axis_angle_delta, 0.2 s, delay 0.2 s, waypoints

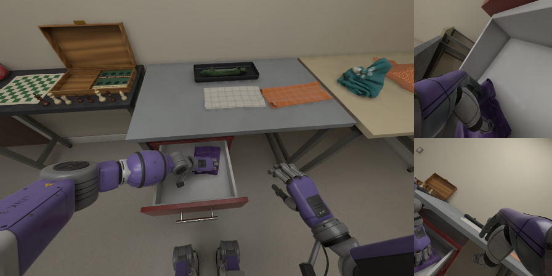R 287 -218 851, 66 14 -74, 73 15 67, 34, tips 15 22 125, 21 71 125, 4 72 125, -13 72 122. L 457 -25 587, 35 -5 -94, 2 100 -4, 58, tips 15 -13 125, 21 -85 126, 4 -87 125, -12 -86 121. Base. Head -5 55. Camera 171 -6 1260, 57 -5 -82, -9 -100 0

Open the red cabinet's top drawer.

right position: 0.0 0.0 0.0; rotation: 0.02 0.48 -0.88 0.2; gripper: 3.5; thumb: 0.0 -0.1 0.0; middle: 0.1 0.1 0.0; ring: 0.0 0.0 0.0
left position: 2.0 -0.2 0.0; rotation: -0.56 -0.83 0.01 0.3; gripper: 5.1; thumb: 0.1 -0.1 0.0; index: 0.0 0.4 0.0; middle: 0.0 0.7 0.0; ring: 0.0 0.9 0.0
base: 0.0 0.0 0.0
